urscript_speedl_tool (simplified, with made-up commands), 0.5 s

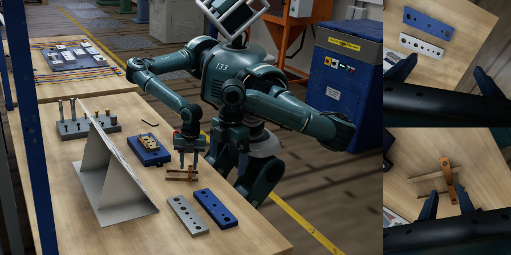R 18 757 1251, -1 100 0, 100 1 -3, 36. L 122 570 971, 0 100 0, 59 0 -81, 110. Base. Camera 809, 2 43 90, 100 -4 0

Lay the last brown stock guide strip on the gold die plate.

right: speedl(in_tool([0.009, 0.015, 0.044, 0.00, 0.00, -0.03]), a=5)
right: rq_move(173)
left: speedl(in_tool([0.000, 0.000, 0.000, 0.00, 0.00, 0.00]), a=5)
left: rq_move(0)
set_base([0.000, 0.000, 0.000])
